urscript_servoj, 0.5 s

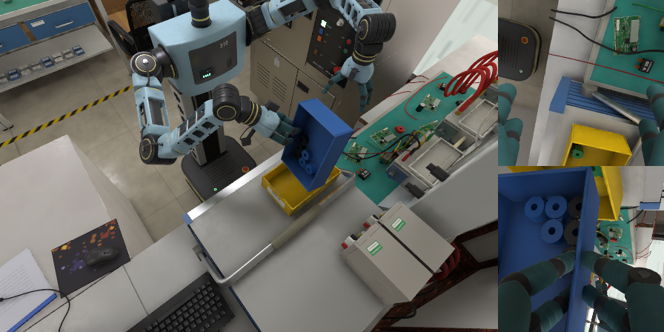R joints 64 27 -34 104 -111 81 71, 554 -26 400, 46 67 -58, -89 37 -28, 0, tips 19 -8 129, 19 6 130, -19 7 130, -19 -7 131. L joints 133 29 -124 68 -53 95 45, 540 222 390, 0 0 -100, 97 26 0, 112, tips 19 66 131, 19 -66 131, -19 -66 131, -19 66 131. Torso joints 679. Camera 838 -410 976, -41 33 -85, 61 79 1
servoj([1.1178, 0.4657, -0.5897, 1.8162, -1.9309, 1.4139, 1.2411]) # right
rq_move(255) # right
set_thumb([0.019, -0.008, 0.129]) # right
set_index([0.019, 0.006, 0.130]) # right
set_middle([-0.019, 0.007, 0.130]) # right
set_ring([-0.019, -0.007, 0.131]) # right
servoj([2.3200, 0.5138, -2.1636, 1.1949, -0.9225, 1.6667, 0.7814]) # left
rq_move(0) # left
set_thumb([0.019, 0.066, 0.131]) # left
set_index([0.019, -0.066, 0.131]) # left
set_middle([-0.019, -0.066, 0.131]) # left
set_ring([-0.019, 0.066, 0.131]) # left
set_torso([0.679])

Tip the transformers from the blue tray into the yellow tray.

servoj([1.0593, 0.4293, -0.5950, 1.8321, -1.9726, 1.3121, 1.2716]) # right
set_thumb([0.019, 0.013, 0.116]) # right
set_index([0.019, -0.027, 0.104]) # right
set_middle([-0.019, -0.026, 0.107]) # right
set_ring([-0.019, 0.029, 0.100]) # right
servoj([2.3207, 0.5150, -2.1635, 1.1969, -0.9224, 1.6661, 0.7822]) # left
